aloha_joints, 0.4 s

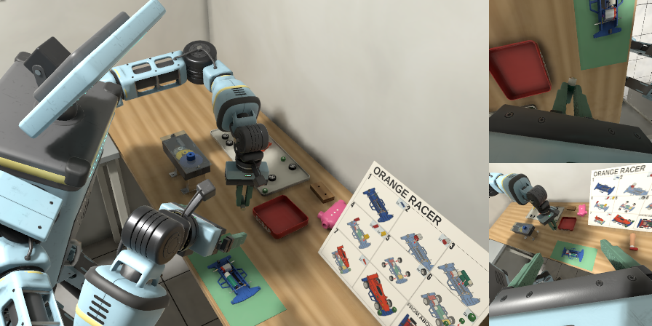R joints 76 60 -15 124 -75 82 1, 435 -228 373, 35 71 -61, 85 -51 -10, 110. L joints 120 31 -108 98 -78 74 -18, 476 126 104, -12 -6 -99, -98 -14 13, 13. Torso joints 432. Base. Camera 517 -883 1039, -3 78 -62, 100 2 -2
[2.099, 0.534, -1.890, 1.717, -1.368, 1.299, -0.308, 0.12, 1.334, 1.055, -0.266, 2.161, -1.311, 1.424, 0.013, 1.00, 0.432, 0.000, 0.000, 0.000]

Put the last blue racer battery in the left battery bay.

[2.067, 0.225, -1.896, 1.553, -1.338, 1.242, 0.136, 0.10, 1.341, 1.054, -0.265, 2.160, -1.308, 1.426, 0.016, 1.00, 0.431, 0.000, 0.000, 0.000]
